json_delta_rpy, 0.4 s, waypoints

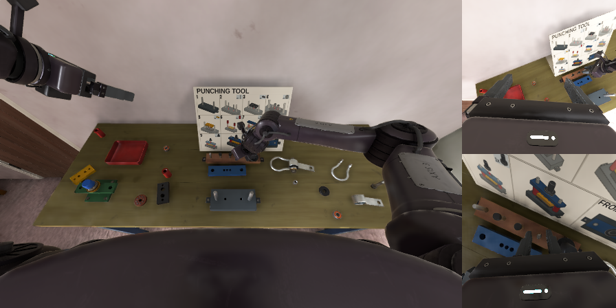R 510 -42 51, 34 19 -92, 50 -87 0, 29. L 466 300 425, 64 -21 -74, -43 -89 -13, 110. Base. Head 0 57. Camera 125 2 651, 54 0 -84, 0 -100 0

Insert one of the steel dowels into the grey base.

{"right": {"position": {"x": -0.6, "y": 0.0, "z": -1.6}, "rotation": {"roll": 0.0, "pitch": -0.1, "yaw": 0.0}, "grip": 0.00}, "left": {"position": {"x": -0.2, "y": 0.0, "z": 0.0}, "rotation": {"roll": 0.0, "pitch": -0.1, "yaw": 0.0}}, "base": {"forward": -0.1, "left": 0.1, "turn_left": 0.0}, "head": {"pan": 0.1, "tilt": -0.1}}
